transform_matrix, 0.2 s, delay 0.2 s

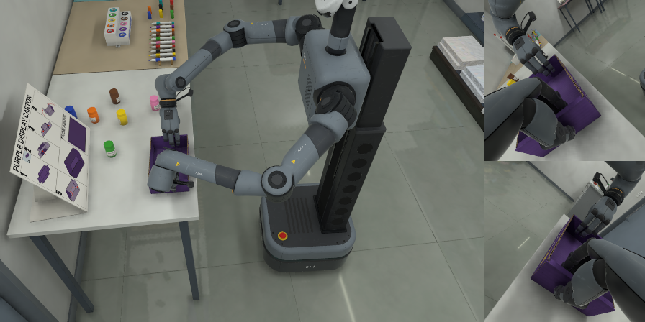R 612 5 841, 0 7 -100, -2 100 7, 12, tips 17 32 123, 25 61 125, 6 60 124, -13 40 67. L 611 221 841, 1 -9 -100, -1 100 -9, 13, tips 17 -31 123, 25 -59 125, 6 -61 124, -13 -40 67. Base. Camera 451 1105 1989, -6 -65 -76, -100 7 2
right matrix: -1.000 -0.020 -0.002 0.612 -0.020 0.997 0.069 0.005 0.001 0.069 -0.998 0.841; gripper: 0.012; thumb: 0.017 0.032 0.123; index: 0.025 0.061 0.125; middle: 0.006 0.060 0.124; ring: -0.013 0.040 0.067
left matrix: -1.000 -0.007 0.009 0.611 -0.008 0.996 -0.085 0.221 -0.009 -0.086 -0.996 0.841; gripper: 0.013; thumb: 0.017 -0.031 0.123; index: 0.025 -0.059 0.125; middle: 0.006 -0.061 0.124; ring: -0.013 -0.040 0.067
base: 0.000 0.000 0.000

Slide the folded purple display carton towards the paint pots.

right matrix: -1.000 -0.020 -0.006 0.611 -0.020 0.997 0.068 0.000 0.005 0.068 -0.998 0.840; gripper: 0.006; thumb: 0.017 0.033 0.124; index: 0.025 0.054 0.125; middle: 0.006 0.056 0.124
left matrix: -1.000 -0.006 0.006 0.610 -0.006 0.996 -0.084 0.215 -0.006 -0.084 -0.996 0.840; gripper: 0.009; thumb: 0.017 -0.028 0.123; index: 0.023 -0.053 0.125; middle: 0.006 -0.054 0.124; ring: -0.013 -0.040 0.068
base: 0.000 0.000 0.001
